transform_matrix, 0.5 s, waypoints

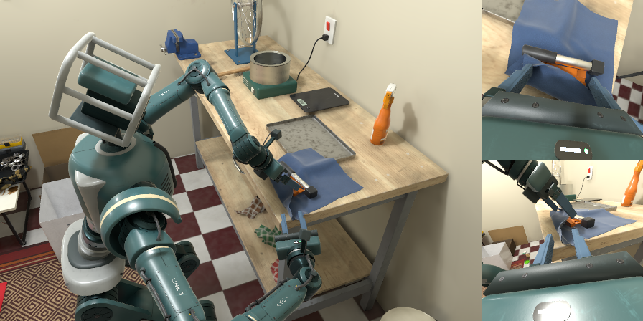R 443 -223 908, 31 95 0, 94 -31 17, 36. L 493 -69 926, 65 11 -75, 18 -98 0, 110. Base. Camera 78 -832 1647, 27 75 -61, 94 -34 -1
right matrix: -0.168 0.935 0.312 0.443 0.050 -0.308 0.950 -0.223 0.985 0.175 0.005 0.908; gripper: 0.036
left matrix: 0.737 0.175 0.653 0.493 0.133 -0.985 0.114 -0.069 0.663 0.003 -0.749 0.926; gripper: 0.110
base: 0.000 0.000 0.000

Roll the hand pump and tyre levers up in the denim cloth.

right matrix: -0.161 0.937 0.311 0.454 0.053 -0.306 0.950 -0.193 0.985 0.170 -0.001 0.908
left matrix: 0.738 0.175 0.652 0.492 0.132 -0.985 0.115 -0.069 0.662 0.001 -0.750 0.926
